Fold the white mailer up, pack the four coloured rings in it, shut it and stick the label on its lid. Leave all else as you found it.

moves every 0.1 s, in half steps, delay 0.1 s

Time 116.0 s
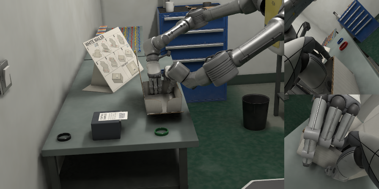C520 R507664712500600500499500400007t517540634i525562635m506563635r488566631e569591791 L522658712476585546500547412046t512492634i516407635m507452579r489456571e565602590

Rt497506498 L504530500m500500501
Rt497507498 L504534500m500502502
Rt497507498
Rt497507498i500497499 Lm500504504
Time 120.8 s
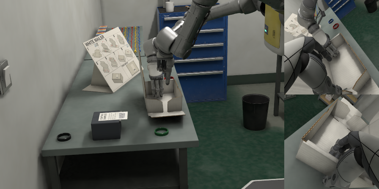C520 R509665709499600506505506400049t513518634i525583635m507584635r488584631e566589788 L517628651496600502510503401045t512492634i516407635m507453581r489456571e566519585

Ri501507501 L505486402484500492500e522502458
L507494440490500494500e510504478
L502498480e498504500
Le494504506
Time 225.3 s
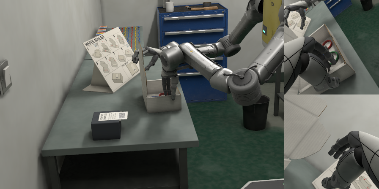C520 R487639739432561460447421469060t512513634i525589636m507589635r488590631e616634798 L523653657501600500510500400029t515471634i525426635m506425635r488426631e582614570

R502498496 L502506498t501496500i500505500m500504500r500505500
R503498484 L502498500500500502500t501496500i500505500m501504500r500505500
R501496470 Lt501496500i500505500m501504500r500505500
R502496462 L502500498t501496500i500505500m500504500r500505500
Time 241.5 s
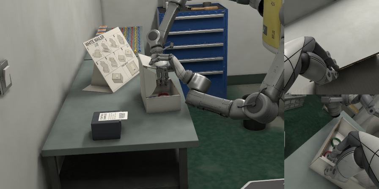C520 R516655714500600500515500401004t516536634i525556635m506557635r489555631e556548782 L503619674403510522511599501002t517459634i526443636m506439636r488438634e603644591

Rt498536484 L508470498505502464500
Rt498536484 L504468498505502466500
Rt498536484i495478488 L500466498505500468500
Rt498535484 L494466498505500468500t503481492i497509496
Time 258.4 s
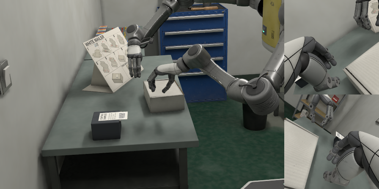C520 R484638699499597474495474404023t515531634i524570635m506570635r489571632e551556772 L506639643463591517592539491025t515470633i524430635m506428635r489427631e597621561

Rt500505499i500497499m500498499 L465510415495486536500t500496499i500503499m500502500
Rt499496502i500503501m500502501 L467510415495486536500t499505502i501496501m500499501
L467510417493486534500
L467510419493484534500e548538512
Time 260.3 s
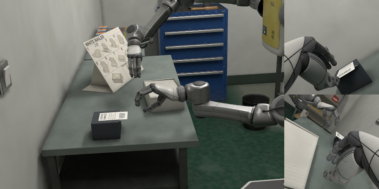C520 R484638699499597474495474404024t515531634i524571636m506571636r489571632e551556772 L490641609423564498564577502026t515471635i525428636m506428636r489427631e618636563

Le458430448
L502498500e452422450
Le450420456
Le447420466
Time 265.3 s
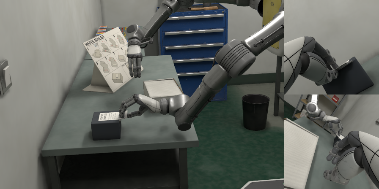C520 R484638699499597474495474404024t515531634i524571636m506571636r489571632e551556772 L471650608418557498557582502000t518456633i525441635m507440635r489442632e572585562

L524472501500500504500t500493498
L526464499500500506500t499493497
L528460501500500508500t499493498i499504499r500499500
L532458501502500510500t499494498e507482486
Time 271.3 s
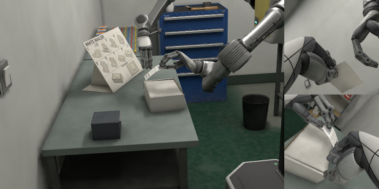C520 R498632717500599486502486401024t515531634i524571636m506571636r489571632e550546802 L515627691405529488529596504000t518456633i524444635m507442635r489444630e584599620

R504498496 L520536503t495492497
R511500467504496500500 L524530504500500498500t495492497e518532501
R517502435508494501500 L524524504500500494500t495492497e526534496
R520504417512494501500 L520524502501500488500t495492497e523524494
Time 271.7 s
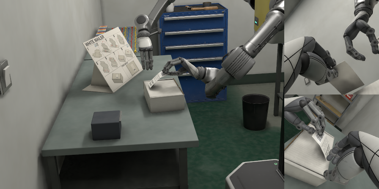C520 R499633712501599488504488401024t515531634i524571636m506571636r489571632e549546799 L519635692406531488530595504000t518456633i524444635m507442635r489444630e588607621

R520504415512492503500 L516524501503502482500t495492497e513510493
R520506419510492503500 L514524501504500478500t495492497e507502492
R520510427508494501500 L512520503502500478500t495492497
R514528453506496500500e504546446 L506512504t495492497
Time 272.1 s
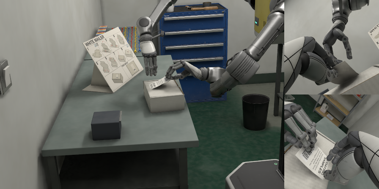C520 R503635692501600497510497401024t515531634i524571636m506571636r489571632e550547775 L522642692412546489545589506000t518456633i524444635m507442635r489444630e592610619

R507546481 L504502504500500496500t495492497
R502550498 Lt495492497
R504546502 Lt495492497
R504538502 Lt495492497
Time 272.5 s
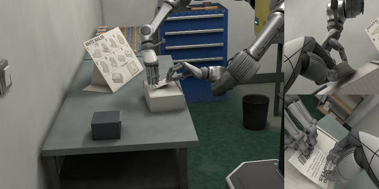C520 R504646689501600498511498401024t515531634i524571636m506571636r489571632e550557772 L522642692413547489547588506000t518456633i524444635m507442635r489444630e592610619

R504530500 Lt495492497
R504520502 L502498500t495492497
Lt495491497
Lt495491497m499501500
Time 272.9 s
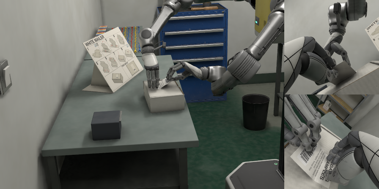C520 R504647689500600499511499401024t515530634i524571636m506570635r489571632e550559771 L522642692413547489547588506000t517456634i524444635m507443635r489444630e592610619

Lt495491497
Lt497494498i500503499
L500496502500502498500t499498499i500501499m501501499
Rm500501500 L500496500500502494500t500501500i499500500m501500500
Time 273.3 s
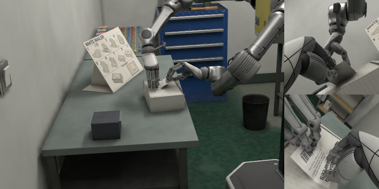C520 R504648689500600499511499401024t515530634i524571636m506570635r489571632e550559771 L522642692413547489547588506000t517456634i525443635m506442635r489444630e592610619

L502498500501502492500i500499500m501499500r500499500
L502498500501504490500t500501500i500499500m500498500r500498500
Rt500501501 L500496500501506486500t500501500i500498500r500498500
L502496500501508480500t500503500i500496500m500496500r500496500
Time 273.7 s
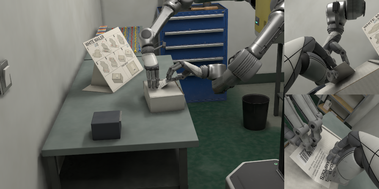C520 R504648689500600499511499401024t515530634i524571636m506571635r489571632e550559771 L522642692416553492553585505000t517458634i525442635m507441635r489443630e593609617

Ri501500500 L502496500502508478500t499506499i500493500m500494500r500492500
L502496500502508476500t499507499r500493501
L502496500502508476500t499506499r500495501e495464482
Rm500499500 L504496500500508476500t499504500
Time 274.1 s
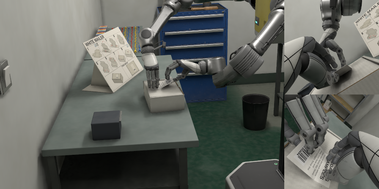C520 R504647689500600500510500401023t515531634i525571636m506571635r489571632e550558771 L522643692427568498568573502014t516466634i525435635m507435635r489435631e593601612

L506496500500508476500i500499500
Rt500499500 L506494500500508476500
L506494502500508476500
L506494502500508476500t500502501e493462487
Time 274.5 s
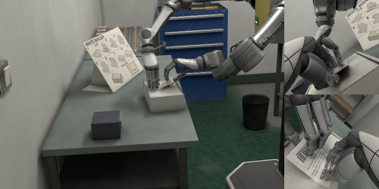C520 R504648689500600500510500401023t515531634i525570636m506570635r489571632e550558771 L523643692440580501580560498015t516466634i525435635m507435635r489434631e592594608

Ri499500500 L508496503500510476500
Rm500501501 L508496503500508478500
L510494503499504486500t500502500
L508496503t500498500
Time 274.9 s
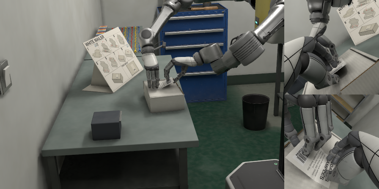C520 R504648689500600499511499401023t515531634i525570635m506570635r489571632e550559771 L524643693452588504587548493016t516467635i525434635m507435635r489434631e592589606

L508498501
L510498501
Rt500499501m500502501 L516496503t500499500e498494500
L520492503
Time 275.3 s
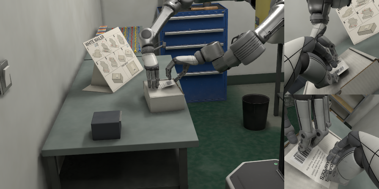C520 R504648689500600499511499401023t515531634i524570636m506570635r489571632e550559771 L527642693453588504588547493014t516465634i525434635m507435635r489434631e592587606

L526490504
L530490504
L520492503
Rm500502501
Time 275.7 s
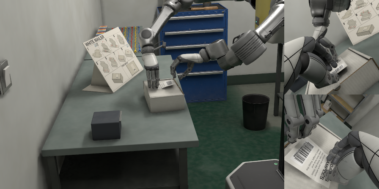C520 R504647689500600499511499401023t515531634i524570636m506570635r489571632e550559771 L533640693453588504588547493014t516465634i525434635m507435635r489434631e593588605

hold
Rm500503501
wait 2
L498500502
Rt500498501m501503501 L496502502
hold
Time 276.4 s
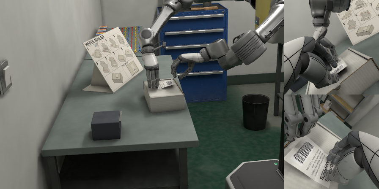C520 R504647689500600499511499401023t515531634i524570636m506570635r489571632e550559771 L532640694453588504588547493014t516465634i525434635m507435635r489434631e593588605

hold
L500500502
hold
R504512504t499497501m500502501 L503496480500504498500t500503500i500496501m500496501r500496500
R504498502 L511490439498510494500t499506500i500493501m500493501r500492500e548446443
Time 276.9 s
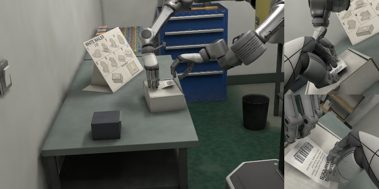C520 R504647689500600499511499401023t515531634i524570636m507571635r489571632e550559771 L532640694453588504588547493014t516465634i525434635m507435635r489434631e592588605

R514488503 L517486407499514492500t499509500i500490500m500490500r500490500e576422424
R530484504m499501501 L520482397499514492500t498511500i500490500m500489500r500489500e590414425
R546486507t500501500m499499500 L524480399499514492500t498511500i500489500m500489500r500489500
R547494512t500502499m500498499 L523480401499516490500t498511500i500489500m500489500r500489500
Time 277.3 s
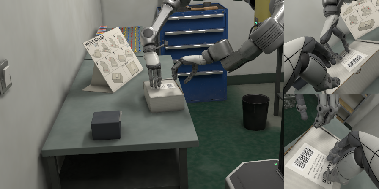C520 R507646689500600499511499401027t515528635i524570636m507573636r489571632e550555773 L535638673459591507589542483037t514476635i525423636m507423636r489422631e607573591

R537508511m500498499 L519482401497516490500t498510500i500490500m500490500r500491500
R518520505 L516484399497514492500
R504522502 L512488417499512492500
R500512500 L509494459
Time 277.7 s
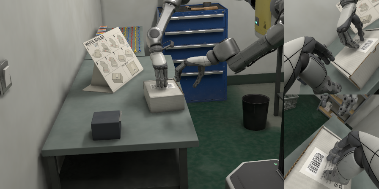C520 R514648691500600498511498401024t515530634i524570636m506571636r489571632e549553778 L540634651466594510589535472059t512487635i525412636m507411636r489412631e629558581

R504504502
R510488505t500501500
R524480506
R546484507
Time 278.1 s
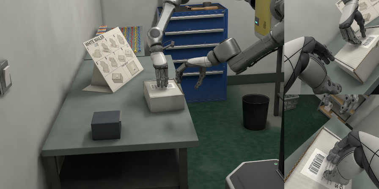C520 R515647691500600499511499401024t515530634i524570636m506571635r489571632e549552778 L540634648468594511589534471060t512487635i525411636m507411636r489411631e634555580

R552498508
R532518506 L504498502
R510526503
R500516502
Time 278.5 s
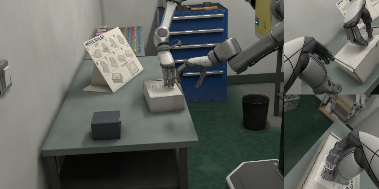C520 R523648691500600498511498401024t515530634i524570636m506571635r489571632e549550781 L541634648468594510589534471060t512487635i525411636m507411636r489411631e634555580

R500506502
R500502502
R500498502
R500494502
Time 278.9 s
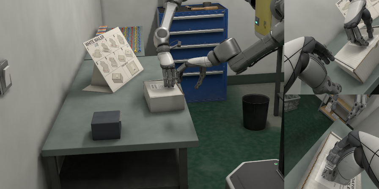C520 R523648691500600499511499401023t515531634i524570636m506571635r489571632e549549781 L540634648468594510589534471060t512487635i525411636m507411636r489411631e634555580

R502482502
R502466502
R504464504
R504480504
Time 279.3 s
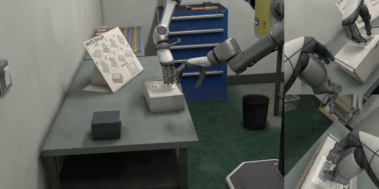C520 R522644691500600498511498401024t515531634i524570636m506571635r489571632e549546782 L540634648468594510589534471060t512487635i525411636m507411636r489411631e634555580

hold
hold
hold
hold
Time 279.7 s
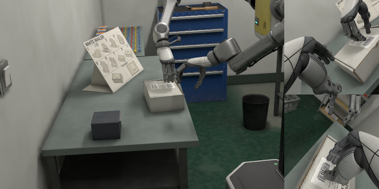C520 R522642692500600498511498401024t515531634i524570636m506571635r489571632e550544782 L540634648468594510589534471060t512487635i525411636m507411636r489411631e634555580

hold
R504498504 L504496504
L504496504
R502498504
hold
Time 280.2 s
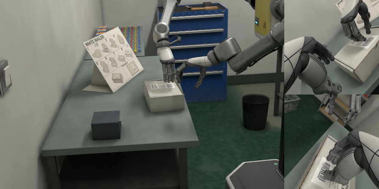C520 R522642692500600498511498401024t515531634i524570636m506571635r489571632e550544782 L540634649468594510589534471060t512487635i525411636m507411636r489411631e634555580

hold
R513482535490512501500t500498500i500502500m500501500r500501500
R527468568480522502500t499495500i500505500m500505500r500505500
R532460585476526502500t499492500i500508500m500508500r500508500
